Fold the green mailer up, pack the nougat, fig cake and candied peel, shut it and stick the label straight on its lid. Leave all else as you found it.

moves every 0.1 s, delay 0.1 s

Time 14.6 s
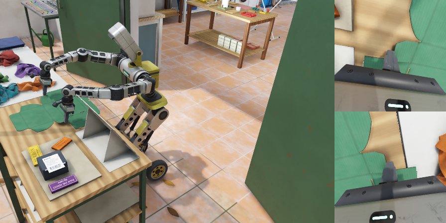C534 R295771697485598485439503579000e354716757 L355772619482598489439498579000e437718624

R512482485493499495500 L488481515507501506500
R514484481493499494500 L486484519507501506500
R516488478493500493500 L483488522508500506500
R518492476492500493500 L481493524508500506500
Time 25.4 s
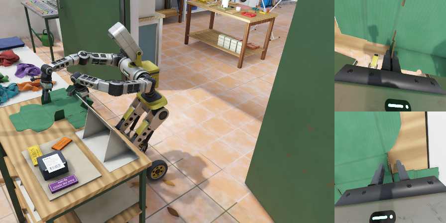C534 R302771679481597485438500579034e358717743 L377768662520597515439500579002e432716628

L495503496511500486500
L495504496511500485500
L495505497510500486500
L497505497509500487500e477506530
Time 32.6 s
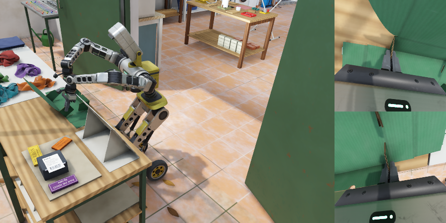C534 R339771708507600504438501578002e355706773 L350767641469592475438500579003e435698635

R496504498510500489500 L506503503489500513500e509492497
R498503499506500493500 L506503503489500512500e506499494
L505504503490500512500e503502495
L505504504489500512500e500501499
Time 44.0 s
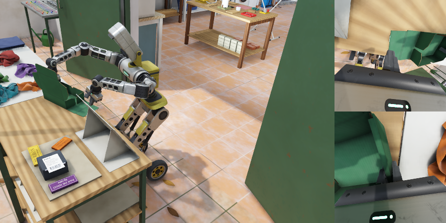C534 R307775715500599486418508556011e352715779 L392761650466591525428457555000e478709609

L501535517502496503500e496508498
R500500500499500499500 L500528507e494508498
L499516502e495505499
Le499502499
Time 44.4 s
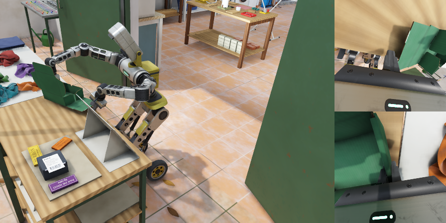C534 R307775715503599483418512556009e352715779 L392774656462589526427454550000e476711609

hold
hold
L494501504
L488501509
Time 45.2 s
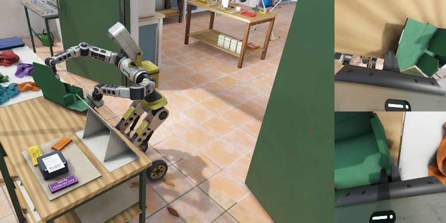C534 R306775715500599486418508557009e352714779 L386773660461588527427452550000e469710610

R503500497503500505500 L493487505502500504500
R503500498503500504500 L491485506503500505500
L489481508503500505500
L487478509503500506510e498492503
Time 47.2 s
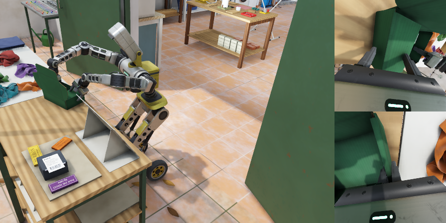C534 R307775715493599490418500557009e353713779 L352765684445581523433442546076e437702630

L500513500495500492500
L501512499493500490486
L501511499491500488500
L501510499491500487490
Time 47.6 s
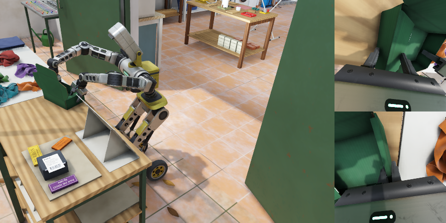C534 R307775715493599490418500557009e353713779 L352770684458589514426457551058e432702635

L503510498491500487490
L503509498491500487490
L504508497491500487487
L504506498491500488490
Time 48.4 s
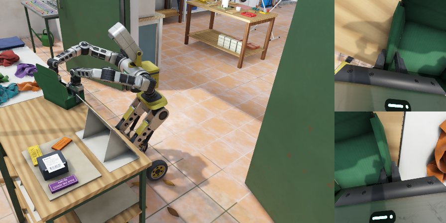C534 R307775715494599490418500557009e353713779 L355773682492599491418499557025e420704652

L504503496503501505490
L503502497506501509490
L503502497505500508490
L503502498503500503491
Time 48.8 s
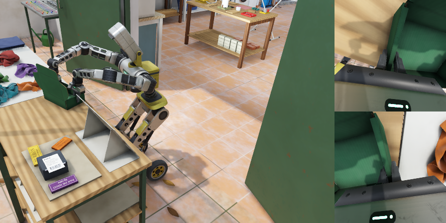C534 R307775715493599490417500557009e353713779 L356773681481598498419486556017e425703644

L502503498499500497492
L502503498495500492492
L502504498494500491492
L502505498494500492500
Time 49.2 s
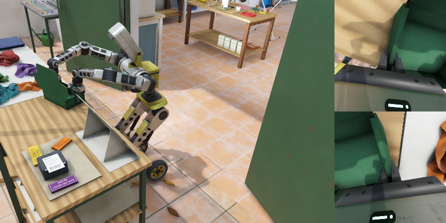C534 R307775715494599490418500557009e353713778 L356773681488599493418494557015e423703648

L502506498496500494500
hold
L502506498499500498494
L501505499499500499495
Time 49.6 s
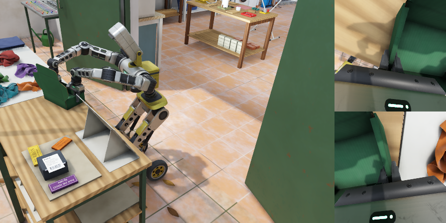C534 R307775715493599490418500557009e353713778 L357773681492599490418499557009e421704650

L500505499499500499495
hold
L500505499500500500500
hold
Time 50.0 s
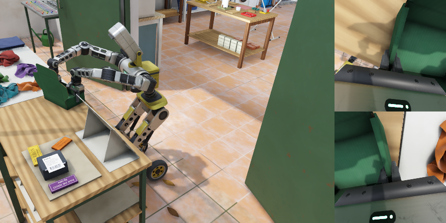C534 R307775715493599490418500557009e353713779 L357773681493599490418500557009e421704651

L500505499499500499500
L500508498496500495500
L500510497493500491500
L501512497490500486500
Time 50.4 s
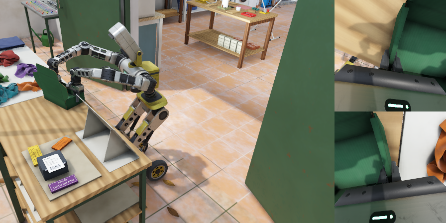C534 R307775715493599490418500557009e353713779 L356773681497599487418505557010e419705653

L501513497489500484495
L501513499492500489494
L500513499496500495492
L500512499501500501492
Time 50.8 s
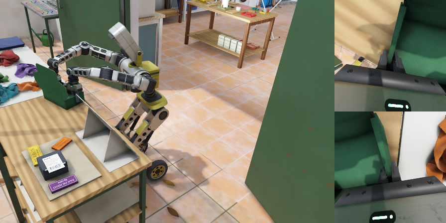C534 R307775715493599490418500557009e353713779 L357773680507598480419518556017e416708660

L500510499504500506492
L500508499505500508492
R501500497 L501506497505500507494
R504500493500502500500e501495496 L502505489503502503495
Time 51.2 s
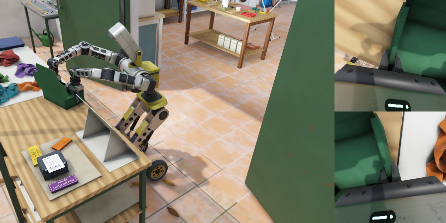C534 R307775715493599490418500557009e353713778 L356774681493599490418500558010e421705651

R508500490500505500500e501493494 L502505481500504500495
R509501487500506500500 L501505476500505499495
R509501485500506500500 L500505473500506499500
R509500482500507500500 L499505470500507499500
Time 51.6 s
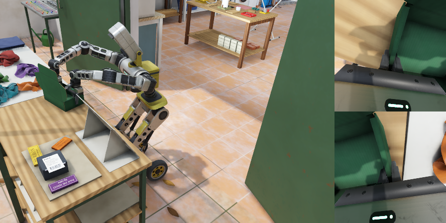C534 R311775710492599491423499564009e353710775 L357774672492599491423500564009e424705644

R510500481499507499500 L499505468500507500500
R511500481499507499500 L499505467500507500500
R511501481500508500500 L499505468500507500500
R510500482500507500500 L499505470500507500500
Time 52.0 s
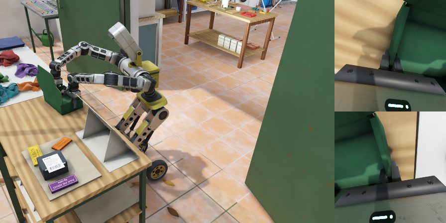C534 R315775702491599492432500573009e354709769 L356774658491599492432500573009e428707638

R509500483500506500500 L499505472500506499500
R508501485499506500500 L498505475500506499500
R507501487499505500517 L499505479500505500517
R504500492 L500505487
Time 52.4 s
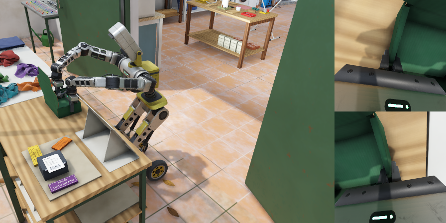C534 R319775695491599493439500579020e354709764 L355774648490599493439500579017e430709634

R501500497500500500500
hold
R500497500 L500496500
R500483500 L499481500e501488505
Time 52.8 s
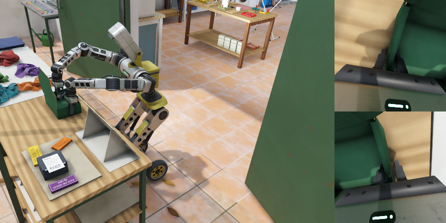C534 R319774694491599493439500579026e354709763 L356775647490599493439500579026e430709633

R500467500 L499467501e502483507
R501463500 L500463501
R501470499 L500469500
R499483499 L499482500
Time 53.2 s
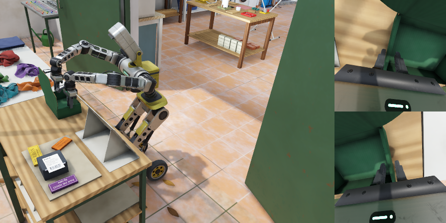C534 R319760694491599493439500579026e357703763 L355760647490599493439500579026e431703636

R499494500500500500474 L500495500500500499474
R500501501
R500503500 L500503500500500500500
R500506500 L500506500
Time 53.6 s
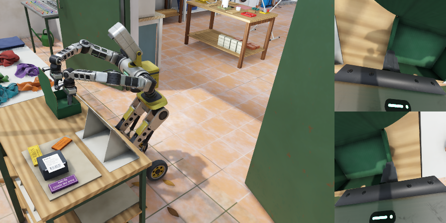C534 R319759694490599492439500579000e357703763 L355759647490599493439500579000e431702636

R500509500 L500509499
R500509501 L500509500
R500507500 L500508500
R500509500 L500510500
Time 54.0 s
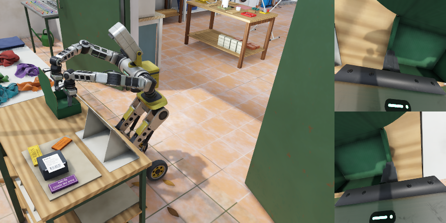C534 R319761694490599492439500579000e356704763 L355761647490599493439500579000e431703636

R499511500 L500512500
L500512500
R499511501 L500512499
hold
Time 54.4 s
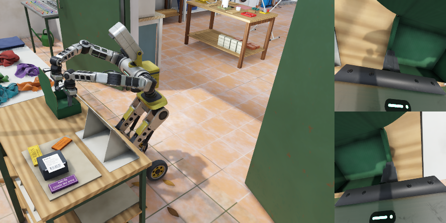C534 R319761694490599491439501579000e356704763 L355761647489599492439499579000e431703636

hold
L500512500
R504502504 L508503500500502498510
R513485511502501498500e505485512 L521485499500506496508
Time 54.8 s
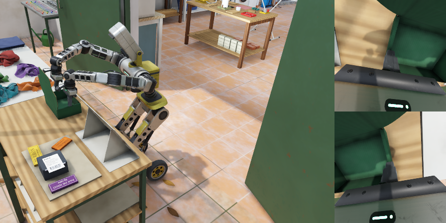C534 R320761694491599492439501579000e356704764 L356761648490599493440500580010e432703635

R524475521 L539475497500510494509
R537478529501501499500 L555478500500515493500
R543490534502502498500 L563489500500517492521
R544495535502502497500 L564493499501517491500
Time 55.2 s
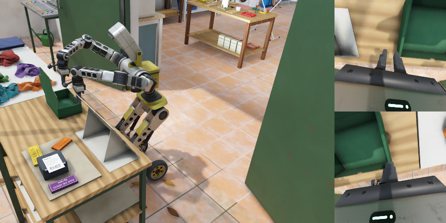C534 R335753706492600494441500581000e359696779 L378753647499600494457505590032e447696626

R545495536502502497500 L565493499501517491512
R545494536502502497500e512494538 L565493499502518491500e544497483
R545494535502502497500e513496536 L565497499503518491512
R545494536502502497500e513500535 L565505499503517491500
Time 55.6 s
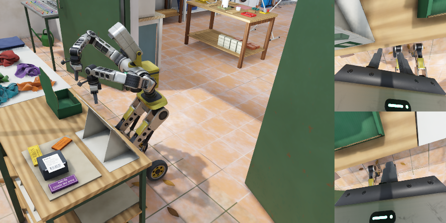C534 R354750722496600497443500582000e364694796 L407750646509599495484507598056e466696617

R545495536502502497500e513502534 L563513499503517491513
R545495536502502497500e514505532 L562520500504518491500
R540495532502502498500 L554521500504516492507
R532496525502502498500 L543518499503512493500
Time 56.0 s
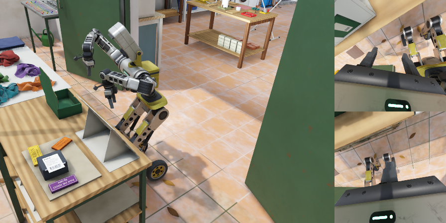C534 R374748737499600499446500584000e371696810 L433758646519598496510502599076e484704611

R521497516 L528512499502508495500
R509499507 L512505500
hold
hold
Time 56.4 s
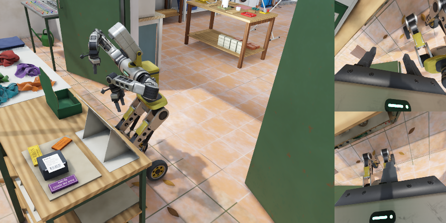C534 R379747742500600500447500585000e372697813 L440761646523597496517500599076e489707610

hold
R500498500 L500499500
R500493500e501491500 L500493500e499491500
R500485500e500483500 L500485500e499482500
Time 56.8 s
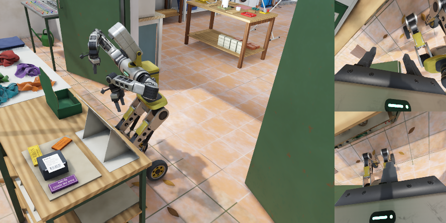C534 R379746741500600500447500585000e372696813 L440759646524597496517500599076e489706610

R500479500e500478500 L500479500e499477500
R500475500e501477500 L500475500e499477501
R500474500e501478500 L500473500e499477501
R500476500e500479500 L500476500e499478500
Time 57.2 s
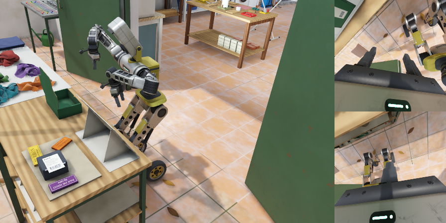C534 R379735742500600500447500585000e372686813 L440748646524597496517500599076e489696610

R500479500e500479500 L500479500e499479500
R500480500e500479500 L500480500e499479500
R500480500e500479500 L500480500e499479500
R500482500e500480500 L500483500e499479500
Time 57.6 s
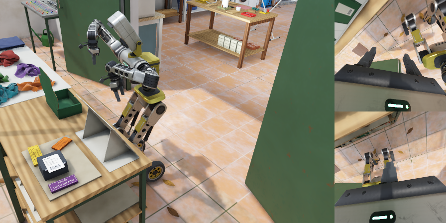C534 R379725741500600500447500585000e372676813 L440739646524597496517500599076e489686610

R500489500e499484500 L500489500e499484499
R500496500
hold
hold
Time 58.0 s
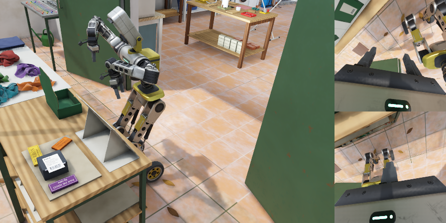C534 R379723742500600500447500585000e372672813 L440736646524597496517500599076e489682610

hold
L500499500
B499500499
B498500495
B496500488
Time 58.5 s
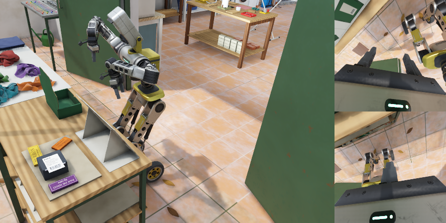C534 R379723742500600500447500585000e373672814 L440736646523597496517500598076e488682610

B493500480
R500500501 B490500472
B488500465
B486501458
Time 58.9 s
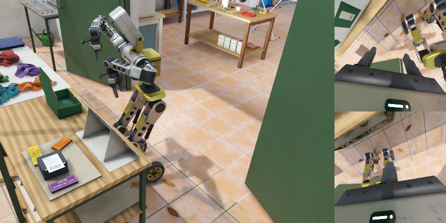C534 R384723751500600500454500589000e383672824 L436736650523597494526500597076e482682610

L499500500 B484501451
B481501445
R500500501 B479501440
B478501435
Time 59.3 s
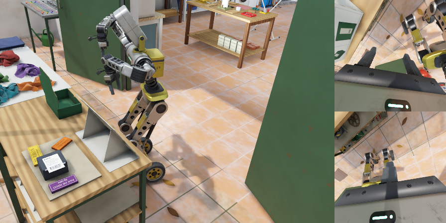C534 R395723769500600500470500595000e407672840 L430736660522597490541500591076e468682613

B477502430
L500500500500501500500 B476502427
R501499500 B474502424
B473502422
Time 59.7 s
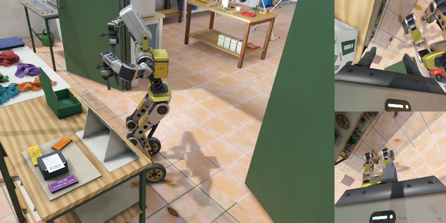C534 R415723788500600500492500600000e442672855 L424736674519597485561500579076e450682620

B473502420
L500500500 B473502419
B473502419
B473502420
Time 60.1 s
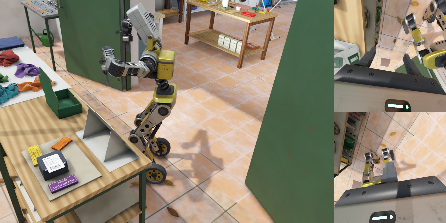C534 R441722804500600500517500599000e484672862 L422736692515597481579500561076e433682633

B474502422
L500500500 B475502424
B475502427
B476501430
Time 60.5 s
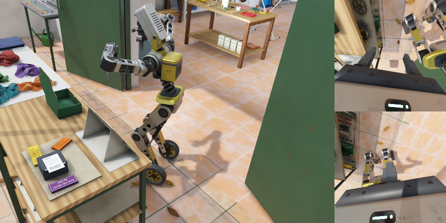C534 R469722812500600500540500592000e524672858 L423736708510597478591500541076e421682648

B478501434
B480501440
B482501446
L500500499 B484501451
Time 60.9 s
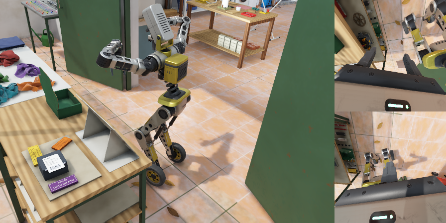C534 R492722814500600500557500582000e555672849 L428736720506597477597500523076e414682662

B486501457
R499500500 B488500464
B490500472
B493500480
